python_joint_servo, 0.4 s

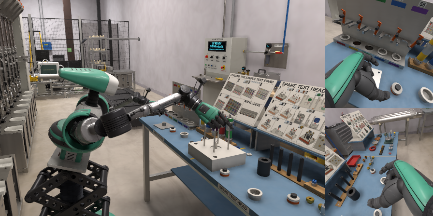R joints 148 56 -114 91 -122 77 -50, 701 -379 1074, 73 13 -68, 18 -98 0, 51, tips 15 2 125, 15 92 126, 6 44 74, -10 40 66, -21 39 59. L joints 8 63 27 127 49 -68 90, 564 376 920, 57 -47 -68, -63 -77 1, 52, tips 15 -1 124, 15 -92 125, 6 -44 74, -10 -40 66, -21 -39 60. Torso joints 118. Base. Camera 259 -1344 1407, 17 95 -25, 98 -17 0
right.servo_j([2.575, 0.986, -1.983, 1.591, -2.125, 1.348, -0.875])
right.gripper.move(0.051)
right.move_thumb(0.015, 0.002, 0.125)
right.move_index(0.015, 0.092, 0.126)
right.move_middle(0.006, 0.044, 0.074)
right.move_ring(-0.010, 0.040, 0.066)
right.move_little(-0.021, 0.039, 0.059)
left.servo_j([0.135, 1.100, 0.478, 2.211, 0.853, -1.182, 1.579])
left.gripper.move(0.052)
left.move_thumb(0.015, -0.001, 0.124)
left.move_index(0.015, -0.092, 0.125)
left.move_middle(0.006, -0.044, 0.074)
left.move_ring(-0.010, -0.040, 0.066)
left.move_little(-0.021, -0.039, 0.060)
torso.move(0.118)
base.move(0.000, 0.000, 0.000)

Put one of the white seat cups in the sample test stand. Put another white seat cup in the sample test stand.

right.servo_j([2.554, 1.028, -1.993, 1.602, -2.147, 1.303, -0.887])
right.move_index(0.015, 0.092, 0.125)
right.move_middle(0.006, 0.044, 0.075)
right.move_ring(-0.010, 0.040, 0.067)
left.servo_j([0.210, 1.171, 0.389, 2.229, 0.835, -1.203, 1.685])
